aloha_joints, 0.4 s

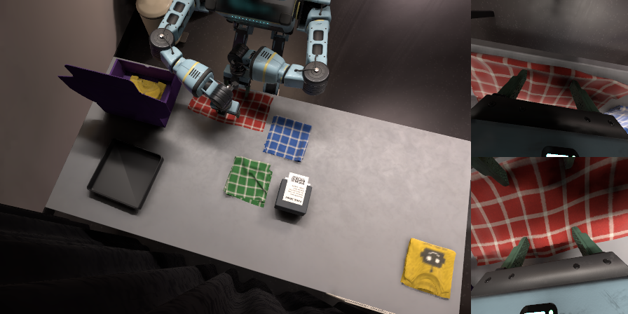R joints 130 11 -99 80 -74 85 -108, 519 -10 822, -16 2 -99, 7 100 0, 85. L joints 128 15 -95 120 79 -87 101, 408 1 823, 22 -2 -98, 8 100 0, 86. Torso joints 298. Base. Camera 1095 240 2142, -28 -12 -95, -27 96 -4
[2.234, 0.261, -1.653, 2.087, 1.381, -1.518, 1.762, 0.78, 2.268, 0.191, -1.735, 1.403, -1.290, 1.492, -1.890, 0.77, 0.298, 0.000, 0.000, 0.000]

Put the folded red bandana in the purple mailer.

[2.228, 0.259, -1.658, 2.087, 1.373, -1.515, 1.764, 0.78, 2.263, 0.191, -1.738, 1.404, -1.295, 1.486, -1.891, 0.77, 0.298, 0.000, 0.000, 0.000]
